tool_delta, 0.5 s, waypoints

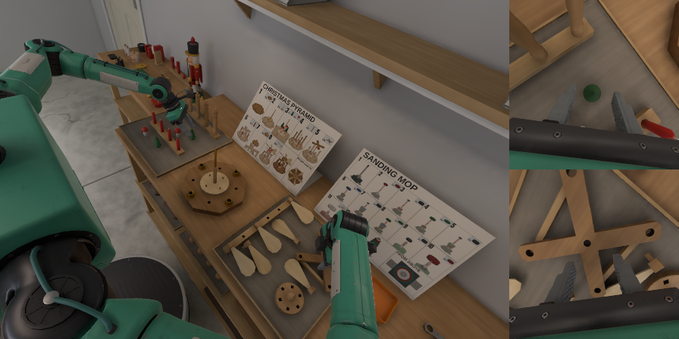R 317 716 288, 0 100 1, -6 1 -100, 52. L -187 710 830, 49 87 -4, -6 -1 -100, 50. Base. Camera 773, 11 74 66, 99 -14 0

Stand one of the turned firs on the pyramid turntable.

R500500500 L494500521 B500500500
